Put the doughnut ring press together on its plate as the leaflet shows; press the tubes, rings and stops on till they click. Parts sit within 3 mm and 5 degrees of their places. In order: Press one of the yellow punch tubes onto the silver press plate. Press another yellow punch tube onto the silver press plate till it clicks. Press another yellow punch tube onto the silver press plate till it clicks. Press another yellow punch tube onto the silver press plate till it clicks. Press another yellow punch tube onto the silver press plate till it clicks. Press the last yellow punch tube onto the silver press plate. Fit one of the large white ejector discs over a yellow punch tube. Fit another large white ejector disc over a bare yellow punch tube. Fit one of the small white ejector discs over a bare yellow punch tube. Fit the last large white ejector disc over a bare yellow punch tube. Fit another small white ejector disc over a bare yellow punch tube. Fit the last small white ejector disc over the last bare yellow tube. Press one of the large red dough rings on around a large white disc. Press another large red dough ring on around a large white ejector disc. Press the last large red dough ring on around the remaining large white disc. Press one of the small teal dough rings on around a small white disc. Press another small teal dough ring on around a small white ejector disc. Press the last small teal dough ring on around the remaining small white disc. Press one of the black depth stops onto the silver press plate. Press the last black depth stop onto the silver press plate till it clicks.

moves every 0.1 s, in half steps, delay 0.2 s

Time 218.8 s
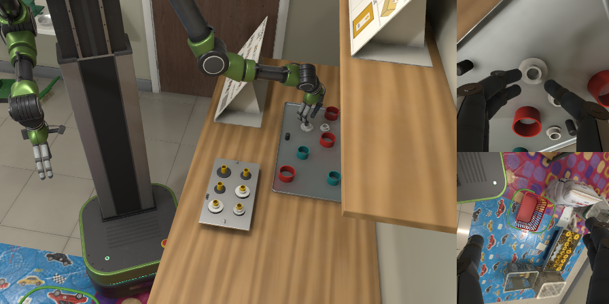C546 R361769493511594467529466411126t500425646i512574647m488574647e335688572 L590783577499600500577501564029t500523645i512478646m488478647e495702554

hold
L499502498
L499508498
L501520497
L501530497
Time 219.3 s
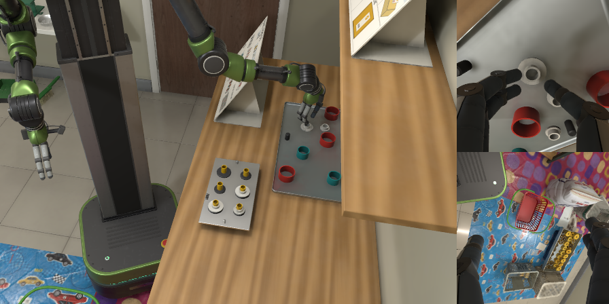C546 R361769493511594467529466411126t500425646i512574647m488574647e335688572 L590783577500600500577500564029t500523645i512478646m488478647e495702554

L501538497
L499538498
L498532496
L498522496t500495500i500505500m500506500
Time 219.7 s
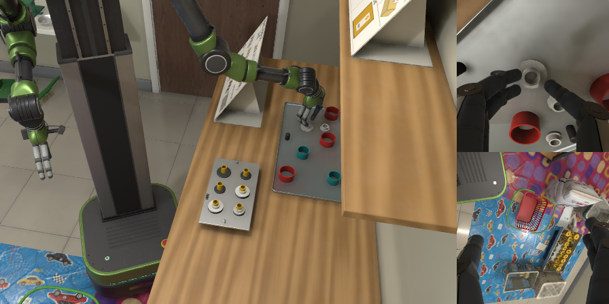C546 R361769493511594467529466411126t500425646i512574647m488574647e335688572 L590787577500600500577500564029t500523645i512478646m488478647e497701554

L498514496
Lt500495500m500506500
Lt500500499m500505500
Lt500496499m500502499
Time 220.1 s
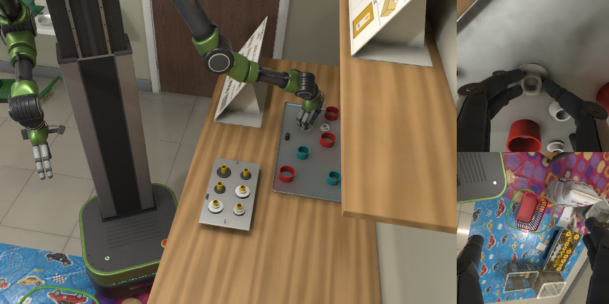C546 R361769493511594467529466411126t500425646i512574647m488574647e335688572 L591791577500600500577500564024t500521646i512481647m488481647e499700554

Lt500493498i500504499m500504499
Lm500503499
Lt500494498i500505498m500505498
L497496497
